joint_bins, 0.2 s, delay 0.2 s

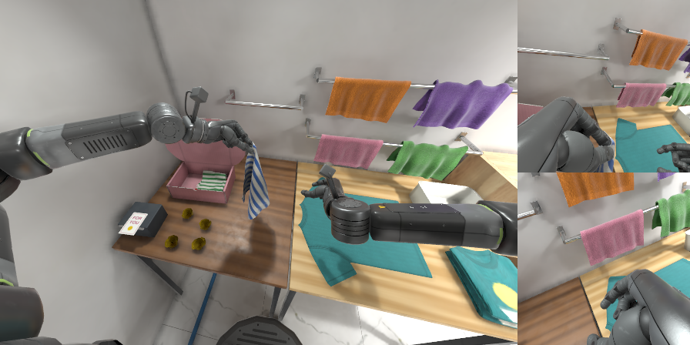R joints 86 43 -105 128 15 -80 161, 486 -97 1007, 53 55 -65, 72 -69 0, 23, tips 15 21 124, 15 73 126, 6 44 74, -10 40 66, -21 39 60. L joints 101 57 -98 109 93 -29 66, 501 95 1134, -6 -77 -64, -100 8 0, 0, tips 13 -41 125, 17 -52 126, 6 -45 63, -10 -43 56, -22 -41 51. Torso joints 338. Base. Head 8 42. Camera 82 12 1435, 72 10 -68, 14 -99 0

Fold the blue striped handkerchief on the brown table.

96 138 134 127 81 144 144 60 128 128 128 128 128 128 128 128 128 128 128 128 128 128 128 130 128 127 128 124 126 131 0 128 128 128 128 128 128 128 128 128 128 128 128 128 128 128 128 128 128 128 128 128
